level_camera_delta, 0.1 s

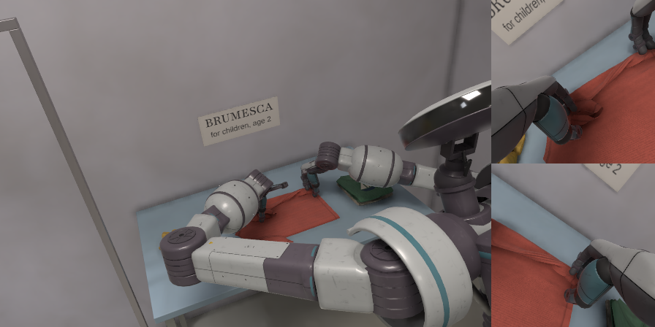R 145 997 1339, 0 100 0, -32 0 95, 35, tips 22 30 153, 30 86 155, 6 85 155. L -83 996 1214, -1 100 -1, 34 -1 -94, 35, tips 22 -30 153, 30 -85 155, 6 -86 155. Base. Camera 1030, -7 53 85, 99 13 0

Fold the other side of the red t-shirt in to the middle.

R502501492500500500501t500500500i500500500m500500500 L506502491500500500501t500500500i500500500m500499499 B500500500
